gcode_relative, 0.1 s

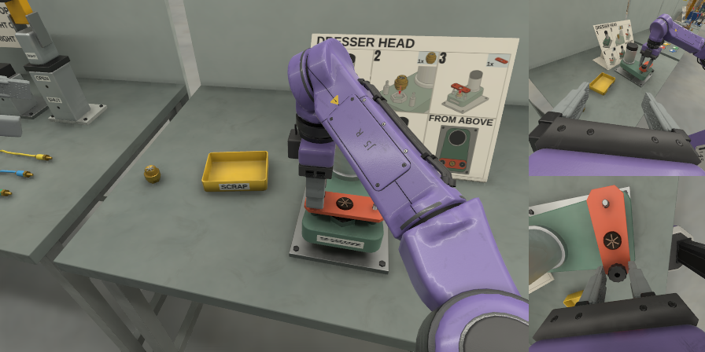R 482 -362 986, 0 0 -100, -100 7 0, 41. L 427 70 1171, 48 -79 -38, -87 -50 -5, 94. Base. Camera 71 -366 1391, 73 16 -67, 16 -98 -7

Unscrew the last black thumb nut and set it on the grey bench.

T1 G91 G1 X-0.3 Y-0.4 Z-0.2 A0.0 B0.0 C-12.9 S40.7
